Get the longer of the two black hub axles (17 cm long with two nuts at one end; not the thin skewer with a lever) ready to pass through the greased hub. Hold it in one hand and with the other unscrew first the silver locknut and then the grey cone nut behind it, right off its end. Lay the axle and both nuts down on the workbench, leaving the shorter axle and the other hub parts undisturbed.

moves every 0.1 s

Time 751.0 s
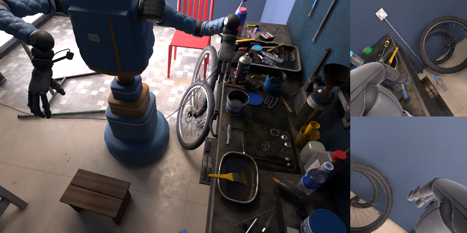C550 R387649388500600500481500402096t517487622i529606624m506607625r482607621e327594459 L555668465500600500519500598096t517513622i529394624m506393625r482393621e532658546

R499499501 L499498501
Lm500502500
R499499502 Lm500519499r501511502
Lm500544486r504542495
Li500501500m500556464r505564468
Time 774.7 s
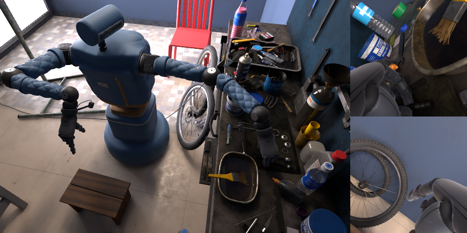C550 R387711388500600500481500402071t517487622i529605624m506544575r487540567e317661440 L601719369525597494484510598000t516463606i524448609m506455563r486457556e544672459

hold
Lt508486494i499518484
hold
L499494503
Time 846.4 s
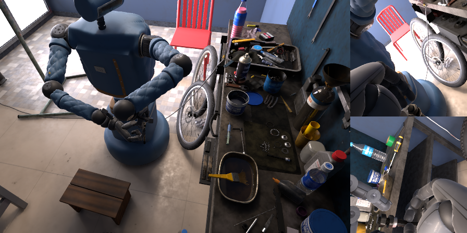C550 R467698395597497524523544413000t517536608i524552609m506545563r486543556e349684446 L466685395500600500475500403024t517473623i525433624m506433624r487460567e505633429

L499498501500540500500e478476499
L500498501500519500500
hold
hold
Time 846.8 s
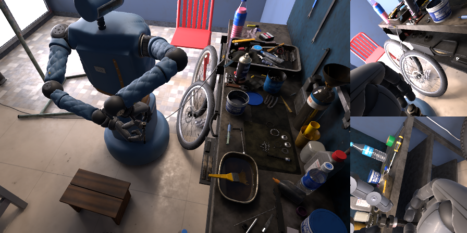C550 R467698395597497524523544413000t517536608i524552609m506545563r486543556e349684446 L466685395500600500450500413024t517473623i525433624m506433624r487460567e501626429

L499499501500500500500
hold
hold
L499498502t500496500i500504500m500505500
L499497502499500500500
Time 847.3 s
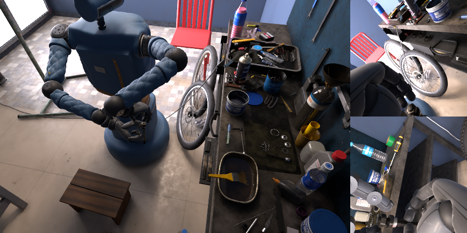C550 R467698395597497524523544413000t517536608i524552609m506545563r486543556e349684446 L466685395500600501450501413024t517473623i525433624m506433624r487460567e501627429

L499497502m500505500
L499498502500496500500t500497500i500504500m500504500
L499499502500477500500t500497500i500504500e502503500
L500499502499456500500t500497500
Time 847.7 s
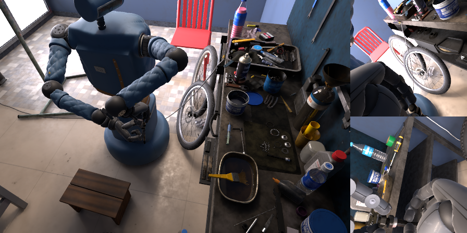C550 R467698395597497524523544413000t517536608i524552609m506545563r486543556e349684446 L466685395500600500464500407013t517468623i525438624m506440625r487460567e502627429

L501498502500447500500t501495499m500503499r500500499e517505506
L500498502500446500500t501489496i500504498m500506497r500500497
L499498502500446500500t502485495i500506498m500507497e534516514
L500498503500446501500t501489496m500504498r500500497
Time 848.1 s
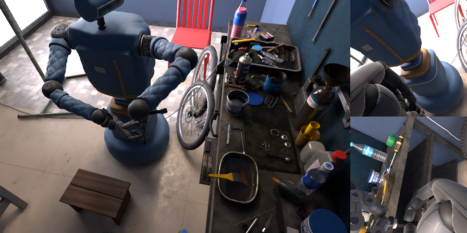C550 R467698396597497524523544413000t517536608i524552609m506545563r486543556e349684446 L466685395501600500543499410007t517465622i525439624m506445622r487460564e513630434

L500498503500446501500t502490497i499508498m500503499r500500497e541519524
L499497503500446500500m500502500r500500497
L499498503500446500500r500500497
L499498503499447500500t502491498m500501500r500500497e531506534
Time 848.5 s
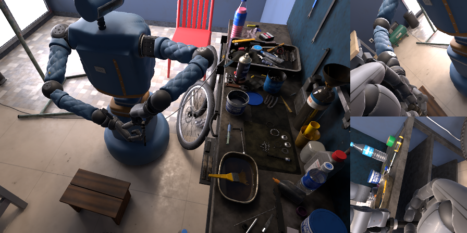C550 R467698396597497524523544413000t517537607i524552609m506545563r486543556e349684446 L466685396501600500596499471006t516465622i525439624m506446623r487460561e531637447

L498498502499452500500t502493498i500505498
L498498502499456501500t502494499i500504499m500499500r500499497
L498498502499459500500t501496499i500503499m500498501
L498498503500462500500t501497500r500499499
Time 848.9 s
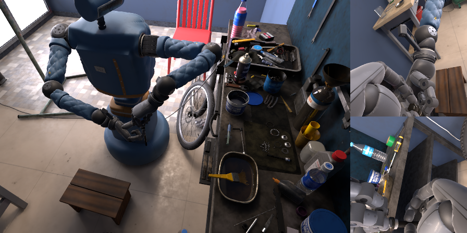C550 R467698396597497524523544413000t516537607i524552609m506545563r486543556e349684446 L466685396500600500595500533007t517465623i525439624m506445623r487459558e540639460

L498498502500464500500t501498499i500503499
L498498502499464500500i500502499r500500501e503505504
L498498502499463499500t501498500m500499500r500500502e500506497
L499498501500463499500t501498500r500500503
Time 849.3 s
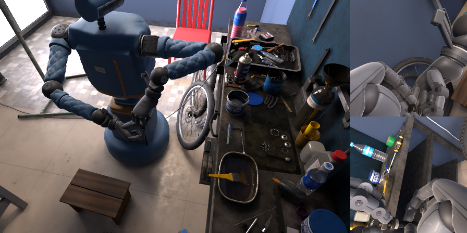C550 R467698396597497524523544413000t516537607i524552609m506545563r486543556e349684446 L465685396500600500557500582009t516467623i525439624m506444624r487458558e542642462

L499498501499462499500t502495499i500503499m500501499r500500502
L498499501499459499500r500499500
L498498501500457499500r500500498
L498498500500453499500t501495499i500504500
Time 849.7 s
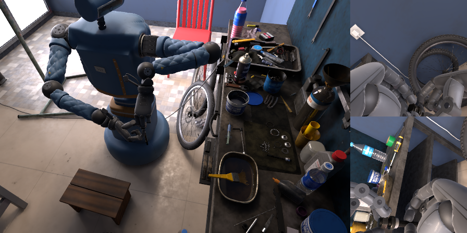C550 R467698396597497524523544413000t516537607i524552609m506545563r486543556e349684446 L465685396499600501499499600008t517466623i525439624m506444623r487458559e537636455

L499498500499450499500t501494499m500502500r500500498
L499498500499448499500i500504499e456475465
L499498500500446499500t501495499
L499498500500445499500t501497499i500503499m500501500e454482471
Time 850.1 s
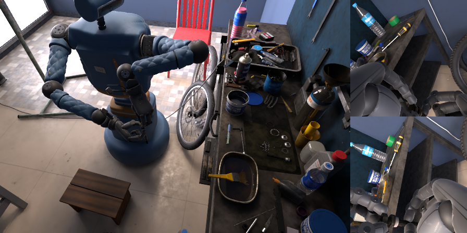C550 R467698396597496524523544413000t517537607i524552609m506545563r486543556e349684446 L465685395499600500428499569008t517466624i525439624m506444624r487458558e520626441

L499499501501446498500t501498499i500502499m500499500r500500502e455480478
L499498501501446498500i500502500r500501503e456479484
L499498501500448499500t501499500i500501500r500501504e463487487
L500498501500467499500i500502500r500501503
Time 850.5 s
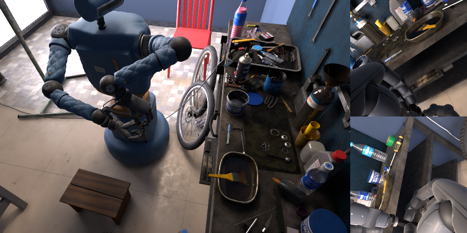C550 R467698395597496524523544413000t517537607i524552609m506545563r486543556e349684446 L465685395499600500400499494009t517466623i525439625m506443624r487459560e503618434

L500498501500488499500t501498500i500503499m500501500
Lt500499499i500502499r500500501
Lr500500501
Lt500499500i500501500m500499500
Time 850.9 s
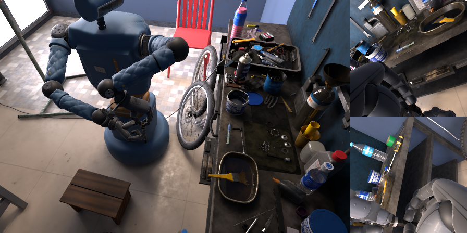C550 R467698396597497524523544413000t517536607i524552609m506545563r486543556e349684446 L465685395500600500401500484009t517467623i525439625m506444624r487459562e502618434

L499499501m500499500
Lt500500501i500500501r500500499
Lt500501500i500499500m500499500
L499498501500503500500t500502500i500498500m500498500
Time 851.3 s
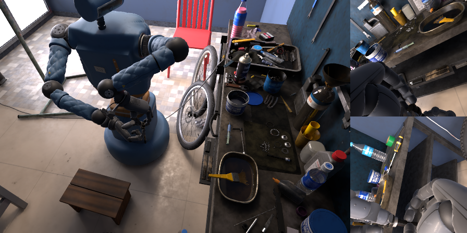C550 R467698395597497524523544413000t517536607i524552609m506545563r486543556e349684446 L465685395500600500401500484010t517467624i525438625m506443624r487459562e501618433

L499498502500521500500t500503500i500497499m500497500
L499499502500542500500t500506500i501495499m500494500r500500501
L499498502500552500500m500492501r500500503e526500515
L499498502500554500500i500497500m500494500r500501504
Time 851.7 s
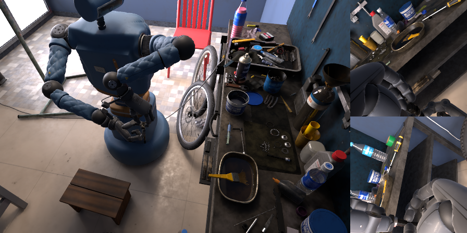C550 R467698396597497524523544413000t517536607i524552609m506545563r486543556e349684446 L465685395500600500404500527019t517471624i525434624m506438624r487459562e509618438

L499498502500554500500i500499500m500496500
L499499502500554500500r500500502
L499498502500553500500i500501500
L499498503500551500500r500500501
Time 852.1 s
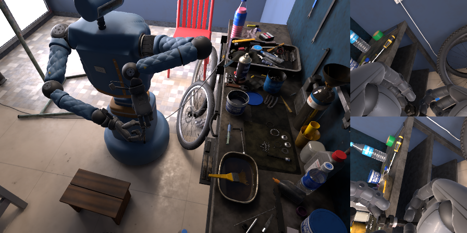C550 R467698396597497524523544413000t517536608i524552609m506545563r486543556e349684446 L465685396500600501464500593024t516474624i525432624m506433624r487460566e528627449

L500498502500548500500
L500499502500545500500
L500499501500543500500
L501499501500540500500
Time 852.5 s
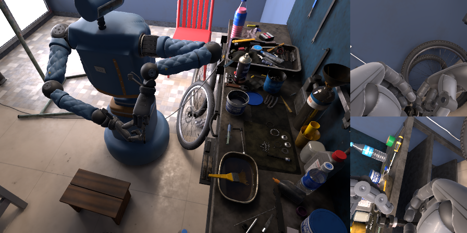C550 R467698396597497524523544413000t517536608i524552609m506545563r486543556e349684446 L465685396501600500525499597024t516474624i525433624m506433624r487460566e540639460

L501498501500538500500
L500499501500538500500
L500498501500538500500
L500499501500537500500
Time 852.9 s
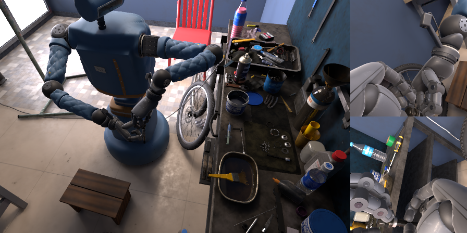C550 R467698396597497524523544413000t517536608i524552609m506545563r486543556e349684446 L466685396500600501579499561024t516474624i525433624m506433624r487460567e542643461

L500499501500539500500e492505482
L500499502500543500500
L500499502500546500500
L499498501499550500500
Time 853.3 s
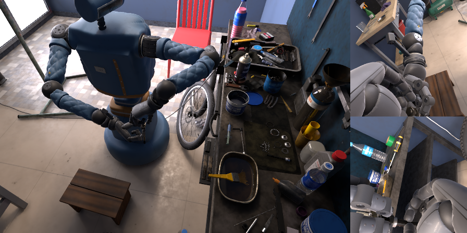C550 R467698395597497524523544413000t517536608i524552609m506545563r486543556e349684446 L466685396500600501600500502024t516474624i525433624m506433624r487460567e537644452

L499498501499553500500
L499498500500554500500e462494461
L499499500500554499500
L499499501500554499500e459495468
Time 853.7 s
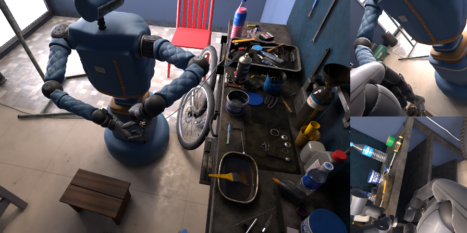C550 R467698395597497524523544413000t517536608i524552609m506545563r486543556e349684446 L466685395500600500570500428024t516474624i525433624m506433624r487460567e522642437

L500499501500553499500
L500498501499549499500e466492480
L499499501499544499500e470478488
L499498501499545499500e470465493
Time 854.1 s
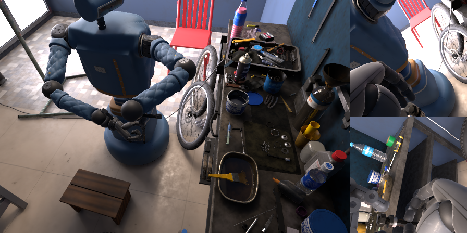C550 R467698395597497524523544413000t517536608i524552609m506545563r486543556e349684446 L466685395499600501510501401024t516474624i525433624m506433624r487460567e509637429

L499498501499550499500e470464498
L499498501500541500500e478476499
L500499501500519500500
hold
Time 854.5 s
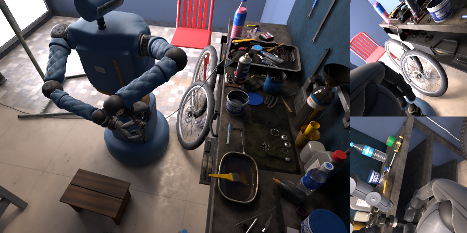C550 R467698396597497524523544413000t517536608i524552609m506545563r486543556e349684446 L466685395500600500450500413024t516474624i525433624m506433624r487460567e501626429

Ri499481481
L498498502500500499500
hold
L499498501500500500500
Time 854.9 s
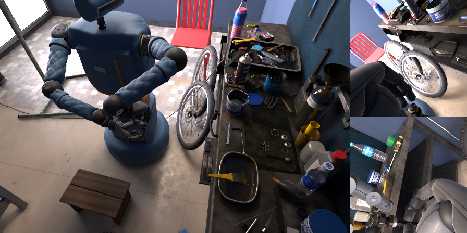C550 R467698395597497524523544413000t517536608i524552609m506545563r486543556e349684446 L465685395501600500450501414024t516474624i525433624m506433624r487460567e500626429

hold
hold
hold
Lt500497500i500502500m500502500
L500499501499500500500t500495500i500504500m500504500
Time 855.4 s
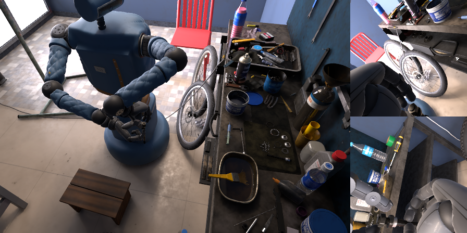C550 R467698395597497524523544413000t517536608i524552609m506545563r486543556e349684446 L466685395500600500450500414024t516473624i525433624m506433624r487460567e500626429

Lt500495500m500504500
L500498502500496500500t500495500i500504500m500504500
L499498502500477500500t500498500i500502500m500502500e502503500
L500499502500456500500t501493498i500503499m500503499r500500499
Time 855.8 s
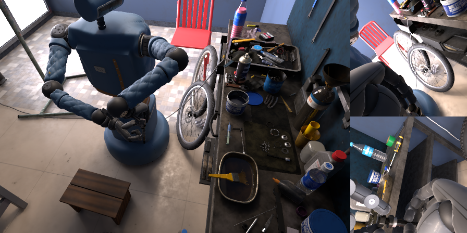C550 R467698395597497524523544413000t517536608i524552609m506545563r486543556e349684446 L466685395500600500472500404013t516468624i525438624m506438624r487460566e502627429

L501498502500447500500t502486495i499507498m500506497r500500497e517504507
L500498502500446501500t502482494i499508498m500508497
L499498502499446501500t502485495i499509498r500500497e535517513
L499498503500446500500i499510497r500500497
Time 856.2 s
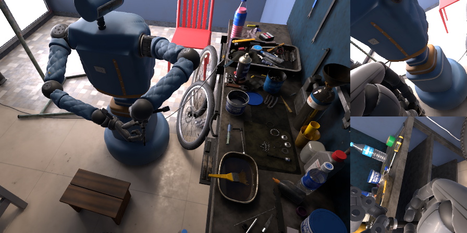C550 R467698395597497524523544413000t517536607i524552609m506545563r486543556e349684446 L466685395500600499543499410005t516463622i525438625m506444622r487460564e514630434

L500498503500446500500t503488496i499512496r500500497e540518524
L499497503500446501500t503490497i499509497m500500501r500500497
L499498503500446501500t503492498i499507498m500499501r500500497
L499498503499447500500t502493498m500498501
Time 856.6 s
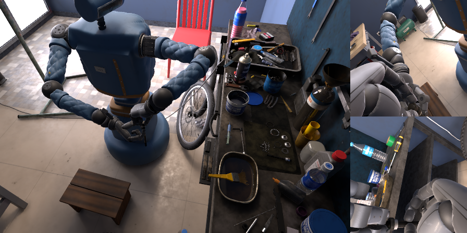C550 R467698395597497524523544413000t516537607i524552609m506545563r486543556e349684446 L466685396500600500596500471006t516464623i525438625m506445622r487460560e531637447

L499498502499451500500t502495499i500505499m500497501r500499498e524503531
L498498502499456501500t502496499m500497501
L498498502500460500500t502498500i500504499r500498499
L498498502500462500500t502499500i500503499m500498501r500499500
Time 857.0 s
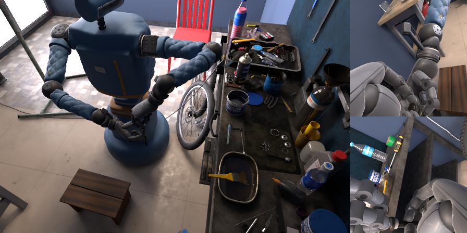C550 R467698396597497524523544413000t516537607i524552609m506545563r486543556e348684446 L466685396500600500589500545009t517466623i525439625m506442623r487458558e540639460

L498498502500463500500r500500502
L498498502500464500500t501498499e505508504
L498499502500463500500r500501503
L499499501500462500500e496500492
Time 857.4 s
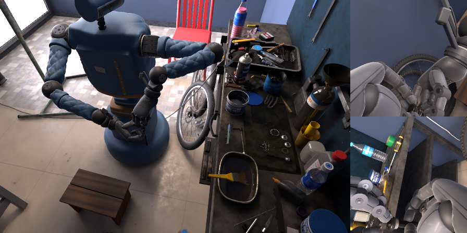C550 R467698396597497524523544413000t516537607i524552609m506545563r486543556e349684446 L466685396500600500551500586011t517467623i525439624m506441624r487459560e542641462

L498498501500461500500t501495499
L498499501500459500500t501493498i500504499m500501499r500499499
L498498501500457499500t501492498m500502499r500499498
L498498501500453499500r500500497
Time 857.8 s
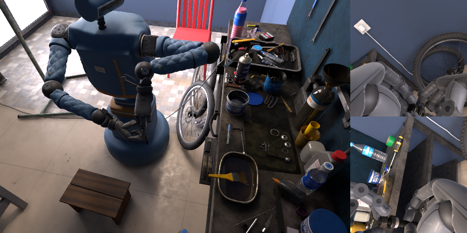C550 R467698395597496524523544413000t516537607i524552609m506545563r486543556e349684446 L465685396500600500490500599009t516465623i525439625m506442623r487458560e537636455

L499498500500449500500r500499497e463473466
L499499500500447500500i500505499
L499498500500446499500t502495499e455479467
L499499501501446499500e453482471
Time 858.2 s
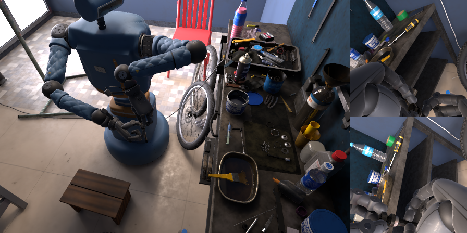C550 R467698395597496524523544413000t517537607i524552609m506545563r486543556e349684446 L465685395499600499428500569008t516465623i525439625m506442623r486457557e520626441

L500499501501445499500t502496499i500504498e455481478
L500498501501445499500t502497499m500499500e456480484
L499497501501448499500i500503499m500499501r500501501e463487487
L499497502501466499500i500504499r500501502
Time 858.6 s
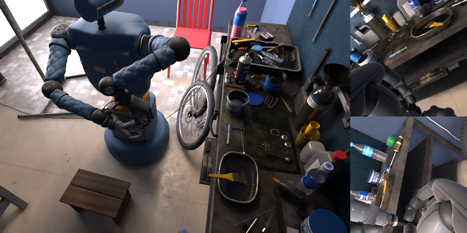C550 R467698395597496524523544413000t518536607i524552609m506545563r486543556e349684446 L465685395500600499401500489009t517465623i525438625m506441624r487458558e503618434

Lt501494499i499506499m500501500r500500501
L500499502500498500500t501495499
Lt501498500i500504499m500499500
Li500503499r500500501
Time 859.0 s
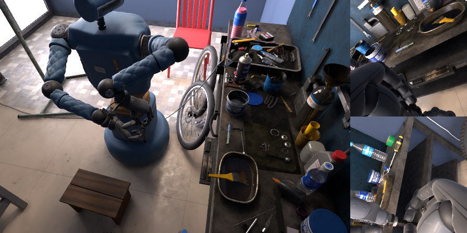C550 R467698396597497524523544413000t518536607i524552609m506545563r486543556e349684446 L466685395500600500401500484009t517465623i525439625m506442624r487458558e502618434

Lt501499500m500499500
L499498501t500499500i500501500m500501500
Lt500499500i500499500r500500499
Lt500501500m500499500r500500499
L499499501501503500500t500502500i500498500m500498500
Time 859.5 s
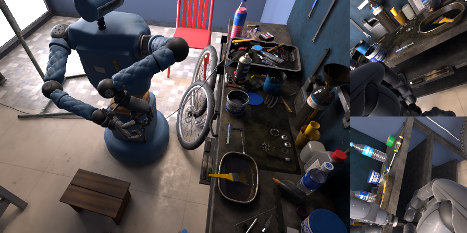C550 R467698395597497524523544413000t518536607i524552609m506545563r486543556e349684446 L465685395500600500401500484010t516466624i525437625m506442624r487458559e502618434

L499499501501521500500t500503500i500498500m500497500
L499499502500542500500t500505500i500495500m500495500r500500501e518498510
L499498503499552500500t500505500m500494501r500501504
L499497503499554500500t500504500r500502506
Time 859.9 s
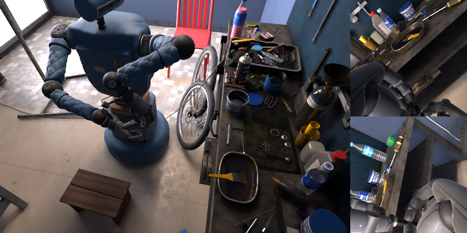C550 R467698396597497524523544413000t518536607i524552609m506545563r486543556e349684446 L465685395500600500407500537019t516471624i525433625m506436624r487458559e509618438

L499498502500554500500t500503500i500500499m500497501r500502506e540511523
L498499502500554500500r500501504
L499498502500553500500i500501500m500499500r500500503e546534526
L500498502500552500500
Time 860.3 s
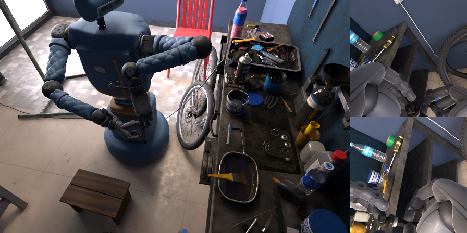C550 R467698395597497524523544413000t518536607i524552609m506545563r486543556e349684446 L465685396500600500464500593024t516473624i525433624m506433625r487460566e529627449

L501499502500548500500
L500498502500545500500
L500498501500543500500
L500499501500540500500e511514513
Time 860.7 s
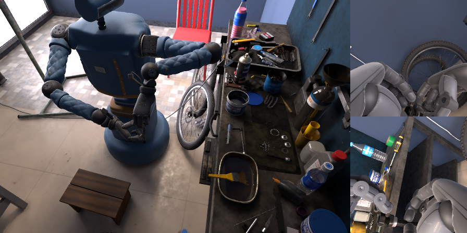C550 R467698396597497524523544413000t518536607i524552609m506545563r486543556e349684446 L465684396500600500533500594024t516473624i525433625m506433625r487460567e540640460

L500499501500538500500
L500498501500537500500
L500499501500537500500
L500498501500538500500
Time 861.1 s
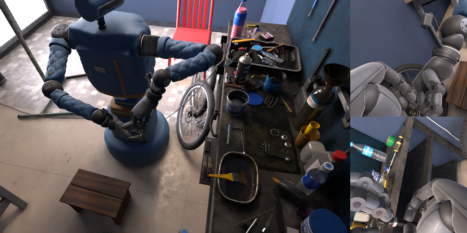C550 R467698395597497524523544413000t518536607i524552609m506545563r486543556e349684446 L465685396500600501579499562024t516473624i525433625m506433625r487460567e542643461

L500498501500540500500e492506482
L500499502500542500500
L500500502500545500500
L499498501499550500500
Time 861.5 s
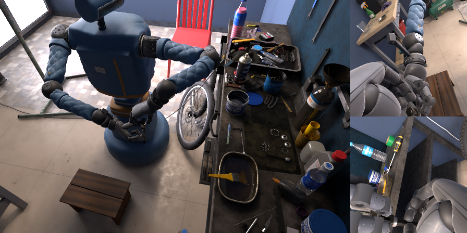C550 R467699395597497524523544413000t518536607i524552609m506545563r486543556e348684445 L466685396500600501599500511024t516473624i525433625m506433625r487460567e537644452

L499498501499553500500
L499498500500554500500e463493463
L499499500500555500500
L499499501500555499500
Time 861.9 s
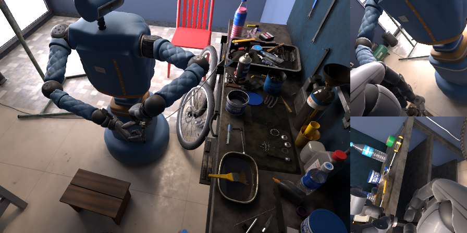C550 R467698395597497524523544413000t518536607i524552609m506545563r486543556e349684446 L466684395499600500570501428024t516473624i525433625m506433625r487460567e522642437

L500499501499553499500e461498472
L500498501499548499500e467491481
L499498501499544499500e469475488
L499498501499545499500e467463495
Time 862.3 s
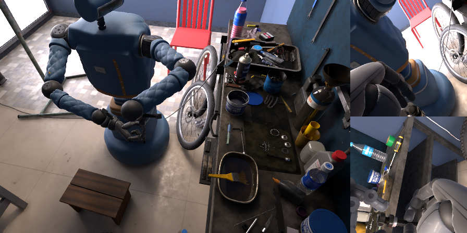C550 R467698395597497524523544413000t518536607i524552609m506545563r486543556e349684446 L466685395499600500502500400024t516473624i525433625m506433625r487460567e508637429

L499498501499550499500e469463498
L499498501500541500500e478475500
L499498501500519500500
hold
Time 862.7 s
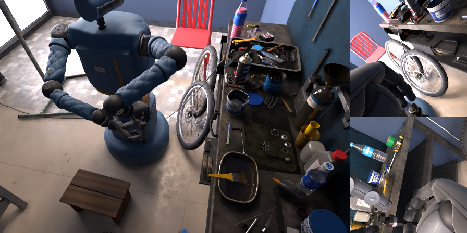C550 R467698395597497524523544413000t518536607i524552609m506545563r486543556e349684446 L465684395500600501451500413024t516473624i525433625m506433625r487460567e500625429

L500499501500500500500
hold
hold
L500499502t500494500i499506500m500505500
hold
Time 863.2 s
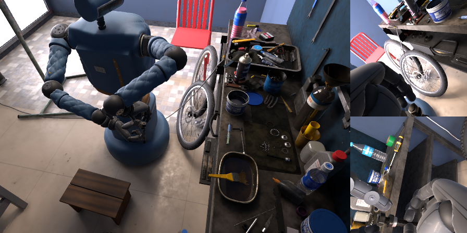C550 R467698395597497524523544413000t518536607i524552609m506545563r486543556e349684446 L466684395500600500450500413022t516473624i525434625m506434625r487460567e500625429

L500499502i499506500m500505500
L499499502499496500500t501497499i500503499m500502499
L499499502499477500500t501491497i500505498m500504498r500500498
L500498502500456500500t502486496i499507498m500506498r500500497e509505502
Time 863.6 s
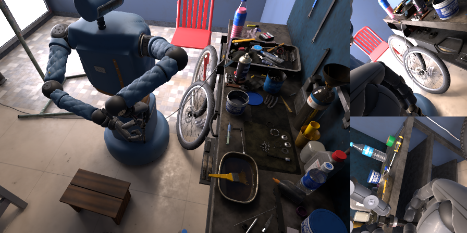C550 R467698395597497524523544413000t518536607i524552609m506545563r486543556e349684446 L466685395500600500456500410012t517468623i525439625m506439624r487460567e502626429

L501498502500447500500t502486496i499508498m500506498
L500498502500446500500t502486495i499509497m500505498r500500497
L500498502500446500500t502488496i499511496m500503499r500500497e533517512
L499498503500446500500t502491497i499508497m500501500e540522518
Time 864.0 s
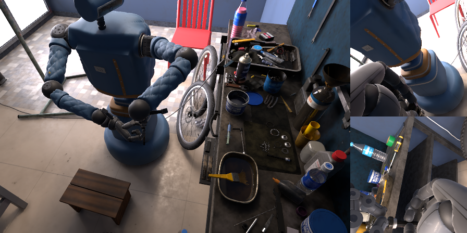C550 R467698396597497524523544413000t517536607i524552609m506545563r486543556e349684446 L466685395501600500543499410006t515464622i525439625m506445622r487460563e513630434

L499498503500446500500t503493498i499507498m500500501r500500497
L500497503500446500500t503494499m500499501
L499497503499446500500t503495499i500506499m500498501r500500497
L498498502499447500500t502495499i500505499
